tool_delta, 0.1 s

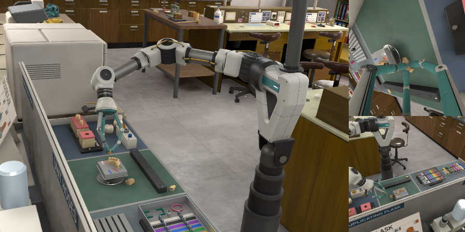R -191 728 1356, 18 79 -59, 51 43 74, 6, tips 0 -6 198, 10 4 200, -11 5 199. Base. Camera 784, 3 39 92, 100 -8 0

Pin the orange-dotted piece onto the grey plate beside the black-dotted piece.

R480519501496498562494t500507497i483493494m515494494 B500500500
